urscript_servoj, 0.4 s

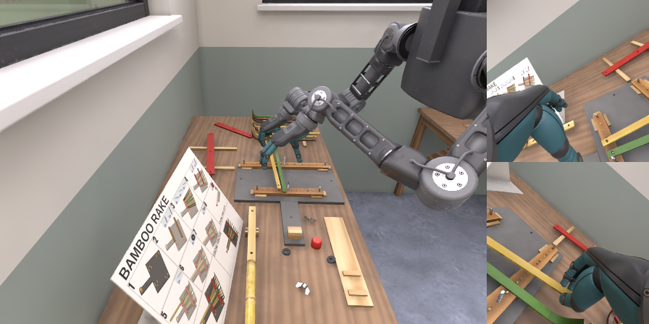R joints 8 26 -21 112 7 -78 31, 522 -223 56, 0 -4 -100, 100 -7 0, 8, tips 15 35 124, 24 58 125, 6 58 125, -10 42 56. L joints 48 27 -59 107 23 -89 60, 548 60 160, 0 0 -100, -100 0 0, 96, tips 15 12 123, 21 -106 124, 4 -106 125, -13 -107 122. Torso joints 397. Base. Camera 774 815 650, -12 -84 -54, -99 14 0
servoj([0.1441, 0.4470, -0.3751, 1.9522, 0.1181, -1.3533, 0.5487]) # right
rq_move(233) # right
set_thumb([0.015, 0.035, 0.124]) # right
set_index([0.024, 0.058, 0.125]) # right
set_middle([0.006, 0.058, 0.125]) # right
set_ring([-0.010, 0.042, 0.056]) # right
servoj([0.8430, 0.4749, -1.0359, 1.8720, 0.4084, -1.5566, 1.0480]) # left
rq_move(0) # left
set_thumb([0.015, 0.012, 0.123]) # left
set_index([0.021, -0.106, 0.124]) # left
set_middle([0.004, -0.106, 0.125]) # left
set_ring([-0.013, -0.107, 0.122]) # left
set_torso([0.397])
set_base([0.000, 0.000, 0.0000])

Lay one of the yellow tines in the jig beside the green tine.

servoj([0.1390, 0.4419, -0.3905, 1.9120, 0.1026, -1.3150, 0.5446]) # right
rq_move(255) # right
set_thumb([0.016, 0.050, 0.119]) # right
set_index([0.023, 0.052, 0.123]) # right
set_middle([0.005, 0.050, 0.122]) # right
set_ring([-0.010, 0.041, 0.057]) # right
set_base([0.000, 0.000, 0.0001])
